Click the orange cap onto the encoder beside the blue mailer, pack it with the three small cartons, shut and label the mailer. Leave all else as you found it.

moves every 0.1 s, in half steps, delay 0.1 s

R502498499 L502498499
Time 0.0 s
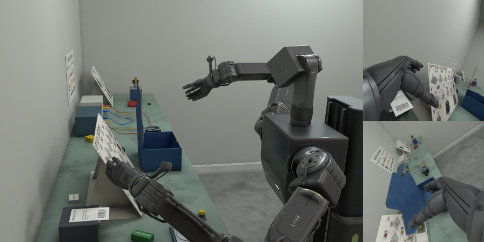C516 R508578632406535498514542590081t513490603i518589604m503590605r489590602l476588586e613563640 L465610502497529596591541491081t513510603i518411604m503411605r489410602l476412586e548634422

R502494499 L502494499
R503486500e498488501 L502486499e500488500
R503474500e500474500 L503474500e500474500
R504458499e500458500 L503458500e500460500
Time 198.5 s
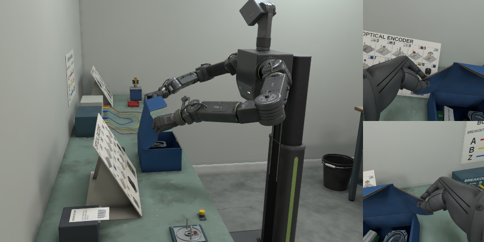C516 R461615707478562424403490520000t513532604i515542605m506537554r492534549l482534544e537584797 L477615621453561563584510553000t513468604i514458605m505462553r492465547l482465543e579581564

R542506459490546510500e498578452 L525506553506454513500
R537504452489548505500r499501499l500501499e486580434 L517504556507454507500
R530504445491548501500e476582417 L509504562508454504500
R524504437490546500500e476588395 L501504568509454503500t498483493i503517492r499499500l500499500e437592585
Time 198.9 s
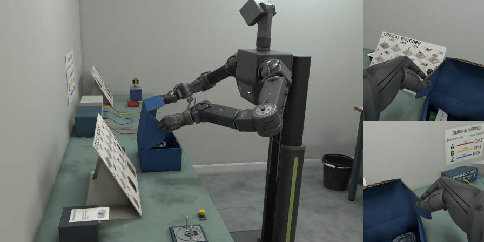C516 R467615702456556430412486545000t516532604i514543605m506538553r492535548l482535543e538596791 L481615628434556550567514573000t515469604i514458605m505462553r492465547l482465543e577592569

R526508436491542501500t497517493r500501500e503610381 L500506573508460504500e469636619
R530518442492534503500e548628376 L509518565506466505500t496485494e517662644
R539532461492524506500e584622400 L523534547506476508500e555646632
R545546484494512512500t492515494i504477490e601594442 L537548525502486513500t492487495i504523490e581604592
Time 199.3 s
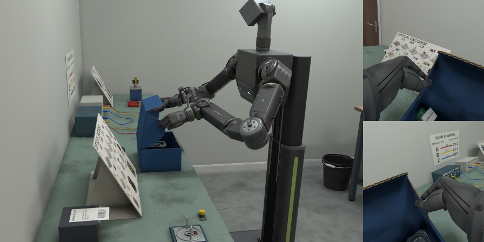C516 R471616693439552441426488566000t519533604i513546606m506538553r492536547l482535542e537613774 L481616638422552535547513587000t519468604i513452607m505462553r491464547l482464543e571611585

R546558500494504516500e604564481 L545558515500496517500e592568555
R545566505496496522500e603544504 L544566511496502522500e596546533
R541570506497492524500e600534511 L540570509494506523500e591532522
R535574505497490524500e590524513 L536574506494508523500e578518511
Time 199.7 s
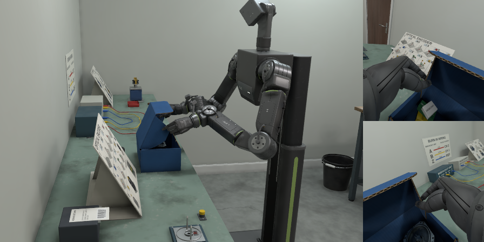C516 R478623693431545443431484571000t517531604i513547606m506538553r492536547l482535542e554626767 L487623641415545529539516591000t516469604i513452607m505462553r491464547l482464543e584625597

R529572504497490524500e570514512 L530572508493510522500e561510504
R524568503498492521500e547506511 L525568507494510519500e544504501
R517554500499492516500e528502509 L516554506495508513500t496484494i504524489
Rt496519493i504476489 L511536505
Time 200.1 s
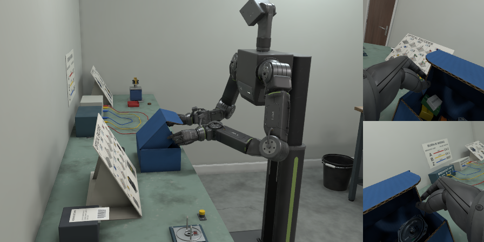C516 R483633694427534441432475569000t515530605i514546606m506538553r492536547l482535542e566629769 L492633641411534529538525589000t514470604i514453607m505462553r491464547l482464543e595628599

R505518497 L503518505500506503500
hold
hold
hold
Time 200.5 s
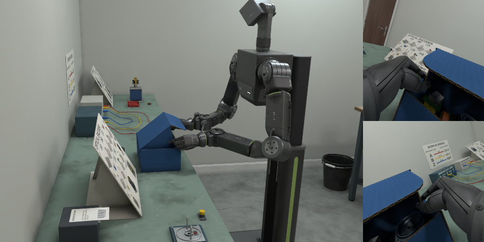C516 R484637694426530440433473569000t514529605i514546606m506538553r492536547l482535542e568629769 L493637641410530530539527588001t513471605i513453606m505462553r491464547l482464543e597628599

Rt497515495i503482493 Lt497487496i503518493
Rt499505498i501494498 L500502503t499496499i501506498
R500502497t500499500i500501500 Lt500500499i499500500
Rt500499500i500501500 Lt499500500i499499500
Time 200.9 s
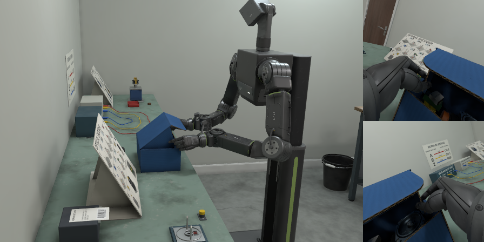C516 R484637694426531440432473569002t514528605i513547607m506538553r492536547l482535542e568629769 L493637641410530531539527588003t514472605i514452607m505462553r491464547l482464543e597628599

Rt499498500i500501500 Lt499501500i499499500
Rt499498500i500501500 Lt499502500i500499499
Rt499495499i500505499m500500501r500499501l500499501 Lt499505500i499494499m500500501r500501501l500501501
Rt498493499i499509498m500499504r500499504l501498502 Lt499512499i500487498m500499503r500500503l500500502
